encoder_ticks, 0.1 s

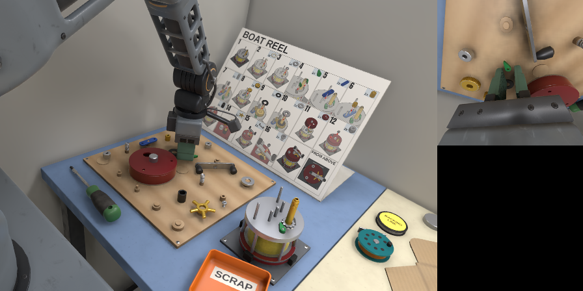R joints -18 60 82 0 39 -113, 559 166 15, 0 0 -100, -75 -66 0, 19. Torso joints 519. Base. Camera 58 -277 455, 70 49 -52, 64 -75 15
1838,2725,2980,2046,2488,766,19,519,0,0,2048

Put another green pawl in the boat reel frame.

1838,2725,2980,2046,2488,766,8,519,0,0,2048
